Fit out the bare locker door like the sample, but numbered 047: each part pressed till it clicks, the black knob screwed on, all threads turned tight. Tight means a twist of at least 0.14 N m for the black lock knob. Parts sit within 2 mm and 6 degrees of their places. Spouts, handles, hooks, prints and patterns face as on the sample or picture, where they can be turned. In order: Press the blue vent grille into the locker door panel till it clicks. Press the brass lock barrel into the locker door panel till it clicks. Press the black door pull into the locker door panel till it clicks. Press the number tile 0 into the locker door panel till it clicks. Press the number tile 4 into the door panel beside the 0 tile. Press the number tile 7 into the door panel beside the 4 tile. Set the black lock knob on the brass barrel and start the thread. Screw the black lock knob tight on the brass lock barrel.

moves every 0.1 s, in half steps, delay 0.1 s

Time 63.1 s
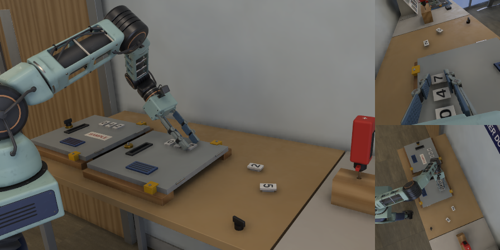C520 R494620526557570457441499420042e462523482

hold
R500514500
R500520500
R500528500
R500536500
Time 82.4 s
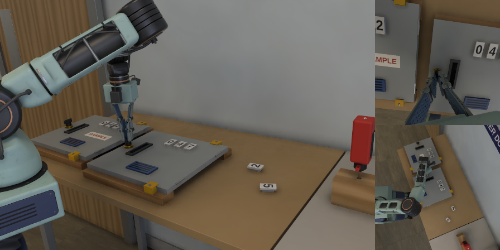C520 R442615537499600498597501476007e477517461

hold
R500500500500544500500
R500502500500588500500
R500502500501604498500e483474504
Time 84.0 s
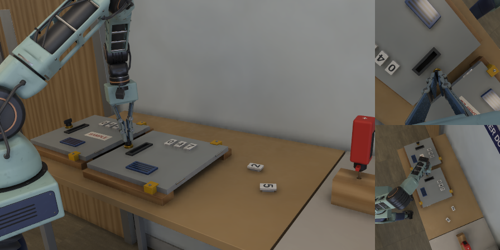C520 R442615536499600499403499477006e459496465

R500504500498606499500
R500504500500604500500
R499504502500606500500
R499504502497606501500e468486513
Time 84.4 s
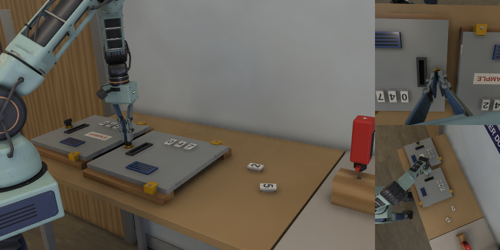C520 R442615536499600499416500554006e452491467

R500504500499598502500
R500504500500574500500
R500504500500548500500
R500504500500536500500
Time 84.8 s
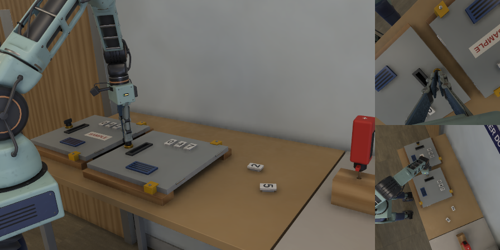C520 R442615536499600499455501589006e447489469

R500504500500534500500
R500504500500534500500
R500504500500538500500
R500504500500562500500e486496508
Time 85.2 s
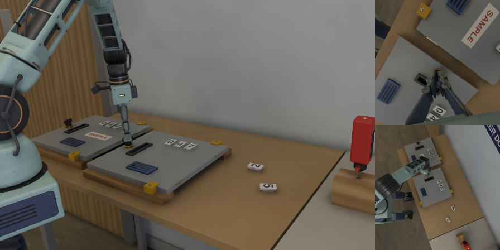C520 R442615536499600499480501598006e444488470

R500504500499586502500
R500504500500574500500
R500504500500548500500
R500504500500536500500
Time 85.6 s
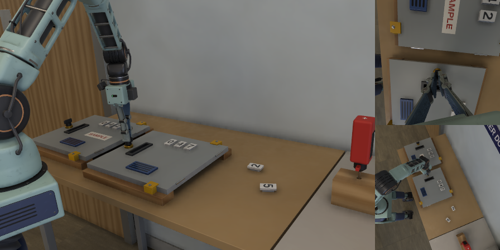C520 R442615536499600499531501595006e440486471

R500504500500534500500
R500504500500534500500
R500504500500540500500
R500504500500562500500
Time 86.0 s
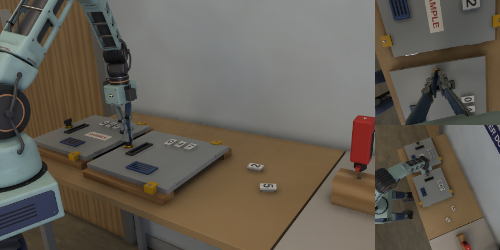C520 R442615536499600499559501581006e436485473

R500504500500588500500e478498510
R500504500500602500500
R500504500500600500500
R500504500500574500500
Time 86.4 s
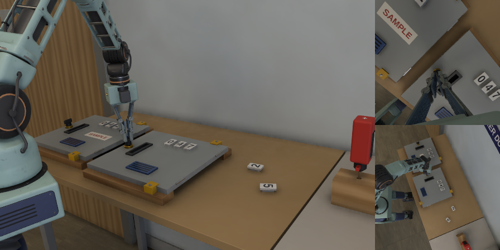C520 R442615536499600499594501533006e432484474

R500504500500546500500e472498511
R500504500500522500500
hold
hold
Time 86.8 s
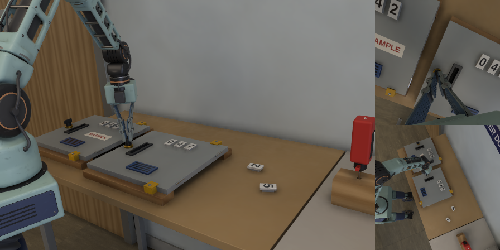C520 R443615536499600499600501502006e427484476

R500500500500500500500
hold
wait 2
R500502500500486500538
R500502500500468500500e493500503
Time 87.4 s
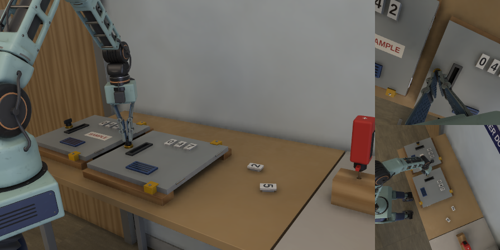C520 R443615536499600499600501503006e427484476

R500502500500436500500
R497498501500408500500
R500500500500394500500
R500500500502394501500
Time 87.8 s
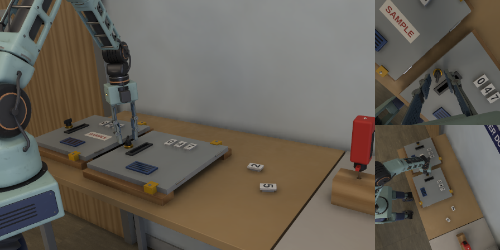C520 R442615536499600498584502554045e428484475

R500500500502392501500
R500500500500392500500e539506486
R500500500500390500500
R502500501500394500500
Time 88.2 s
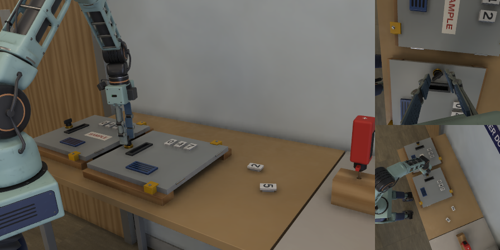C520 R442615536499600499518501598044e435485473

R500500500500394500500
R500500500500392500500
R501500498500394500500e542516486
R500500500499392502500
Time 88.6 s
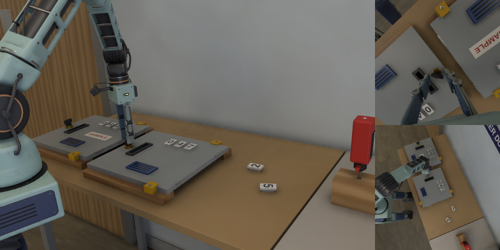C520 R442615536500600499442501581044e442487471

R500500500499390502500
R500502500500392500500
R500500500500392500500
R500500500500390500500
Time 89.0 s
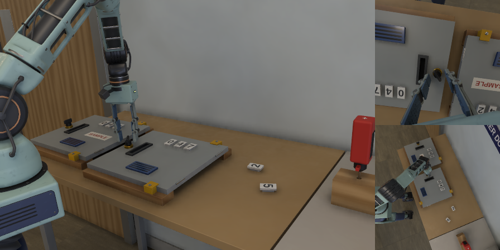C520 R442615536499600499401500512044e451491468

R500500500502394501500e539524486
R500502500500392500500
R500500500500394500500
R500500500500394500500
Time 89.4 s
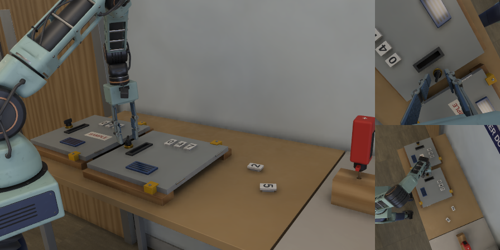C520 R442615537499600499430499429044e460497465

R501500498500392500500e534532491
R500502500500390500500
R500502500500392500500
R500500500500394500500
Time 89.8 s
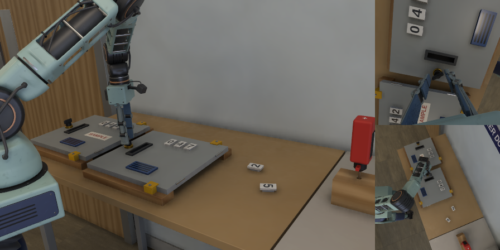C520 R442615536499600499503499400044e467503463

R500500500500390500500e529534495
R500500500500392500500
R500500500500390500500
R500500500500394500460e521534497
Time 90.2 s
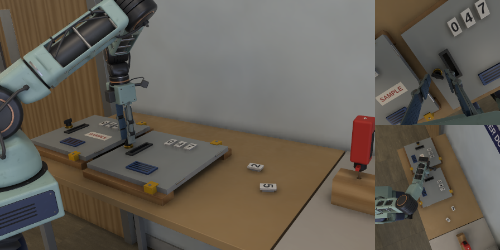C520 R442615536499600499568500426044e471508462

R500500500500424500460
R500502500500456500460
R500500500500478500466
hold
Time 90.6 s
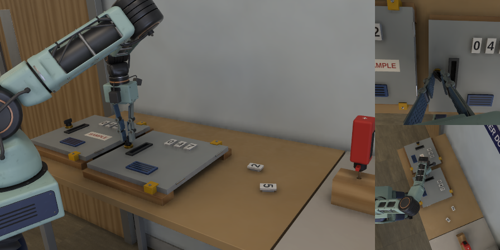C520 R442615536499600499595500468014e474513461

hold
hold
hold
R500500500500544500500
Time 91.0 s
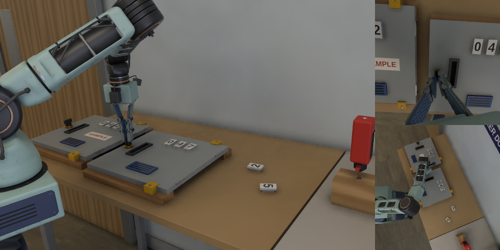C520 R442615536499600499595501469006e474513461

R500502500500586500500
R500502500500602500500e481476507
R499502502498604499500
R500504500500606500500
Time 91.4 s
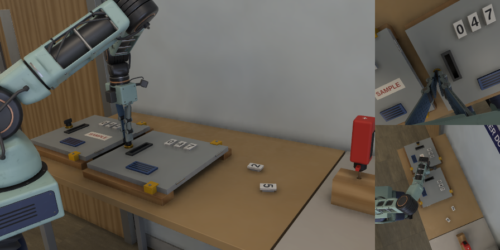C520 R442615536499600499552500415006e471508462

R500504500500606500500e477472507
R500504500500604500500
R499504502498606499500
R499504502498606499500e472476511
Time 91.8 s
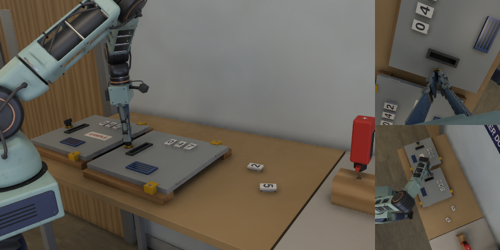C520 R442615536499600499477499403006e465501464

R500504500500606500500
R500504500501604498500
R499504502498604499500e469476512
R499504502498602499500
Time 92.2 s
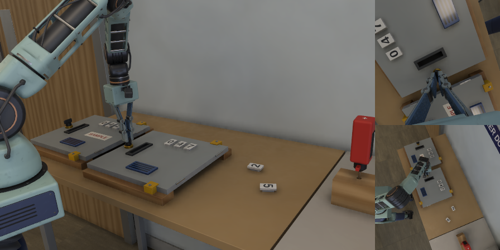C520 R442615536499600499420499440006e460497465

R499504502500600500500
R500504500500576500500
R500504500500550500500
R499504502500536500500
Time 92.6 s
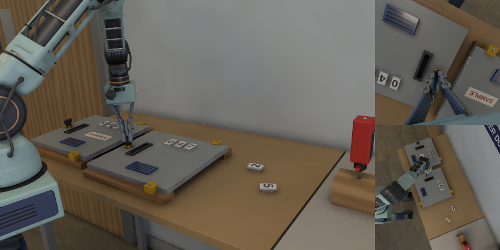C520 R442615536499600499400499499006e454492467

R499504502500534500500e495500504
R500504500500534500500
R500504500500538500500
R500504500500562500500
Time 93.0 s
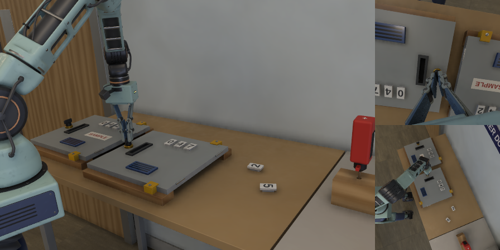C520 R442615536499600499403499526006e452491468

R499504502500588500500
R499504502498602499500
R500504500498604499500
R500504500500604500500e470490510
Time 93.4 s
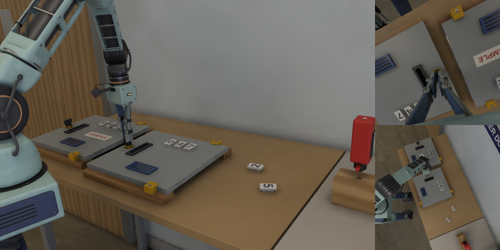C520 R442615536499600499448501586006e443487470

R500504500500598500500
R500504500500576500500
R500504500500550500500
R500504500500538500500
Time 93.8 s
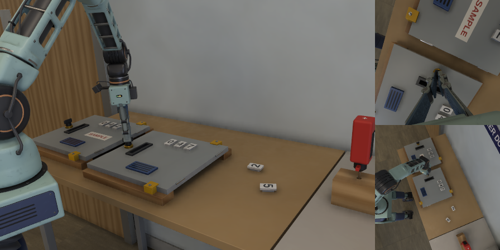C520 R442615536499600499499501600006e439486472

R500504500500534500500
R500504500500532500500
R500504500500538500500
R500504500500562500500
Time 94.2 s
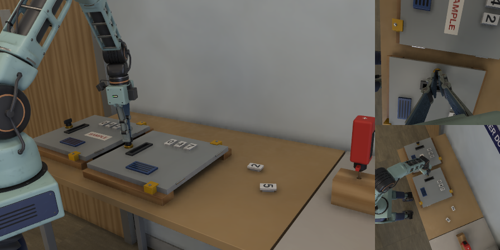C520 R442616536499600499525501597006e436485473

R500504500499590502500
R500504500499602502500e474498512
R500504500500598500500
R500504500500574500500
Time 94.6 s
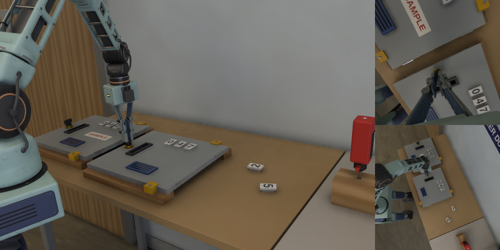C520 R442616536499600499579501561006e431484475

R500504500500550500500
R500504500500536500500
R500504500500534500500
R500504500500534500500
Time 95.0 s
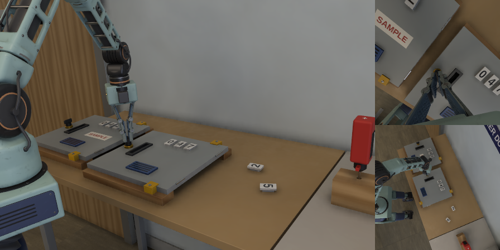C520 R443616536499600499596501527006e427484476

R500504500500534500500
R500504500500532500500
R500504500500530500500
R500504500500518500500e484500507
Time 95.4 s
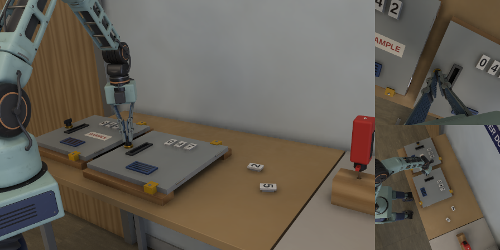C520 R443616536499600499600501499006e424484477

hold
hold
hold
R500504500500486500538
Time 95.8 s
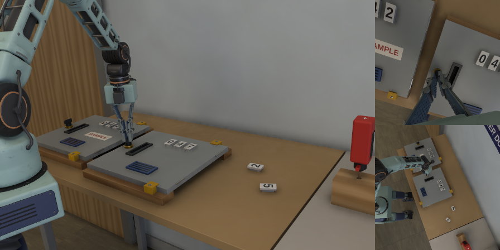C520 R443616536499600499600501495006e422484478

R500502500500470500500
R500502500500438500500
R498498499500408500500
R498500499500392500500
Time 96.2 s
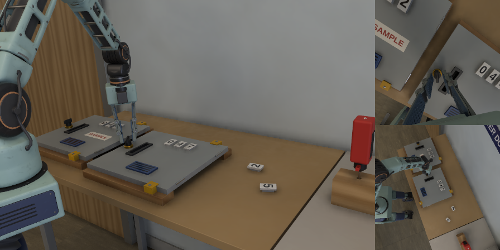C520 R443616536499600499592501538043e425484477

R500500500500390500500
R500500500500394500500e540504485
R500498500500394500500
R501500498499392502500
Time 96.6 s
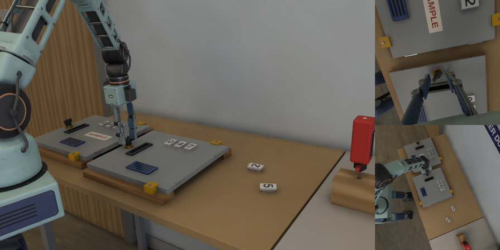C520 R443615536500600499536501593044e433485474

R500500500499390502500
R500502500502392501500
R498500499502392501500
R500500500500394500500
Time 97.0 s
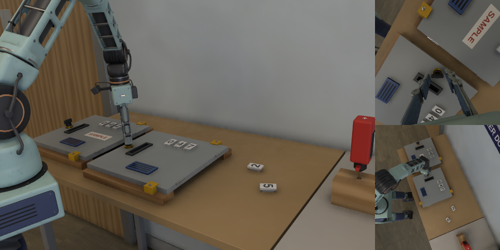C520 R442616536499600499465501594044e439486472

R500500500500392500500e542516489
R500502500500392500500
R500500500500392500500
R499500502500390500500
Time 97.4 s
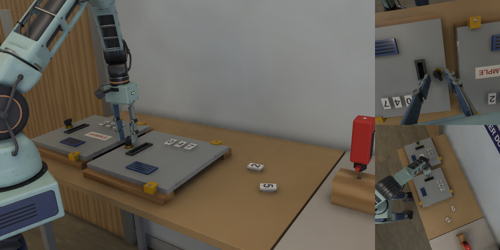C520 R442615536499600499408500539044e447489469

R500500500500392500500
R501502498500392500500e540524489
R500500500500394500500
R500500500500392500500
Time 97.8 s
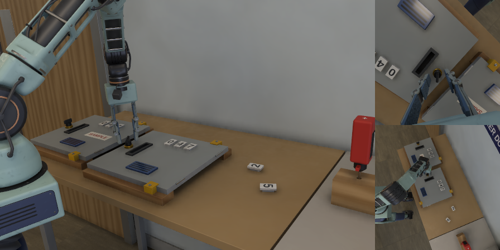C520 R442615536499600499413499451044e456494466

R500500500500392500500
R500502500500394500500e534530491
R500502500500392500500
R500500500500394500500
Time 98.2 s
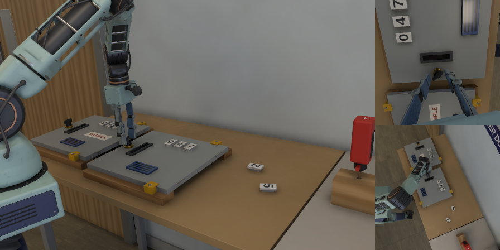C520 R442615536499600499477499403044e463500464

R500500500500392500500
R500500500500392500500e530534493
R500500500500392500500
R500500500500392500500
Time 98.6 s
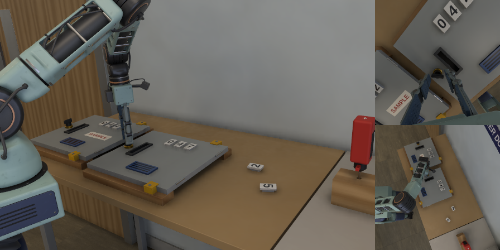C520 R442615536499600499546500411044e468505463

R500500500500398500460
R500502500500426500460e518526497
R500502500500454500460
R500500500500478500500
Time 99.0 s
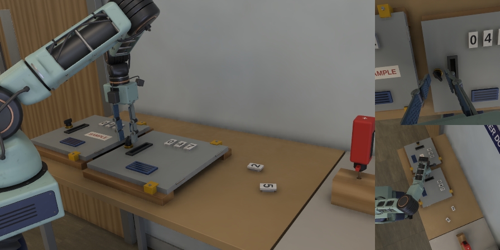C520 R442615537499600499590500457044e472510462

hold
R500500500500500500462
hold
hold
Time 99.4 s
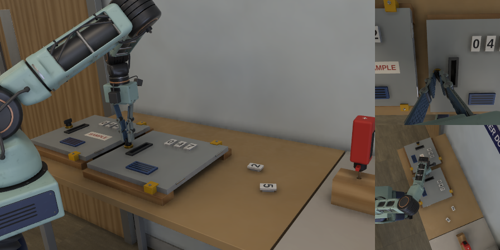C520 R442615537499600499593500462007e473511461

hold
hold
R500500500500546500500
R500502500500592500500
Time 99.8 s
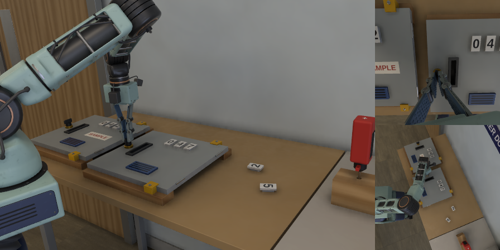C520 R442615536499600499591500459006e473511461

R500502500500610500500e477472507
R500502500500604500500
R500502500500580500500
R499502502500552500500
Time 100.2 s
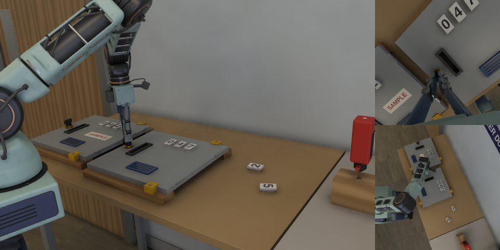C520 R442615536499600499532499405006e468504463

R499502502500540500500
R499504502500536500500
R500504500500536500500e495494504
R500504500500542500500
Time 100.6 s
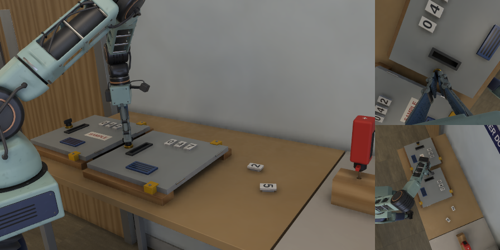C520 R442615536499600499504499400006e466502464

R500504500500568500500
R499504502500594500500
R499504502500606500500e470478510
R499504502500610500500
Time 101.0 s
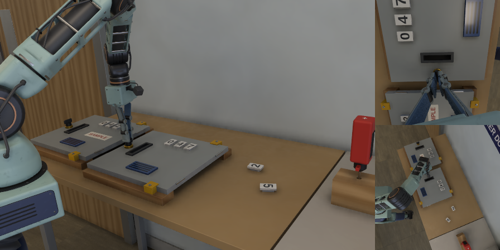C520 R442616536499600499443498418006e461497465

R499504502500610500500
R499504502498610499500
R499504502498610499500e467480512
R499504502500612500500
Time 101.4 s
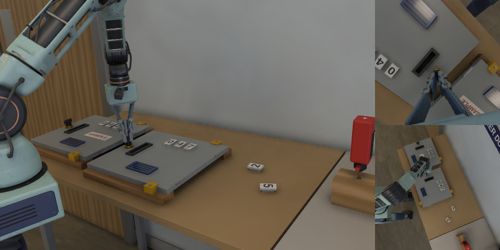C520 R442616536499600499401499487006e453492468

R499504502500608500500
R499504502500610500500
R500504500500610500500
R500504500500606500500e469488512
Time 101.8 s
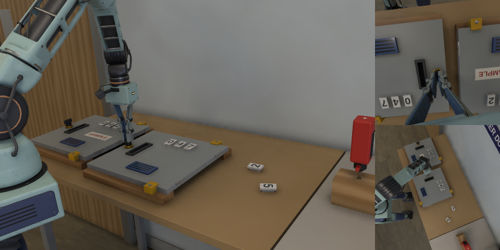C520 R442616536499600499417500555006e447489469

R500504500500580500500
R502504501500550500500
R502504501500540500500
R502504501500538500500
